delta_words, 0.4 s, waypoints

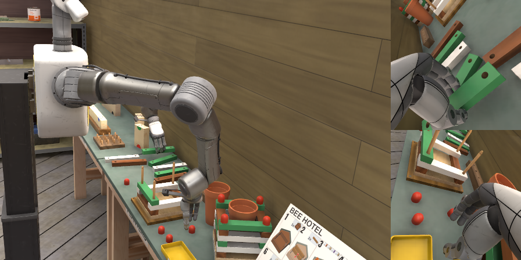R 23 812 1342, 0 100 0, 8 0 100, 41, tips 14 22 134, 25 79 135, 7 79 135, -11 80 132. L -148 871 2160, 17 98 7, -37 -1 93, 27, tips 15 -29 134, 25 -72 135, 7 -72 135, -11 -71 132. Camera 926, 2 33 94, 100 -7 0

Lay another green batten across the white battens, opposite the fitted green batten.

R right 1 near 1 close 1t500500500i500500500m500500500 L right 34 up 58 near 135 cw 23 close 15t502479494i499511497m500507498r500504499
